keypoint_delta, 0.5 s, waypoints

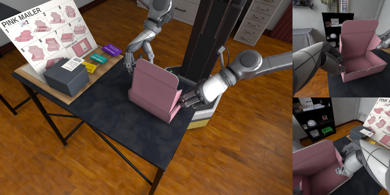R 14 452 487, 23 82 -52, -97 17 -15, 37, tips 14 24 134, 26 80 136, 6 76 135, -11 43 71. L 169 496 410, -56 80 22, 53 14 83, 11, tips 17 -40 132, 25 -68 136, 7 -68 135, -11 -44 70. Base. Camera 1308, 5 78 63, 100 -7 0

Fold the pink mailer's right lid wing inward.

R537495450461496469469493494t500501500i500494499m500501501r500500500 L500508500503502504496500492t499507502i500500500m500500500r500500499 B500500500
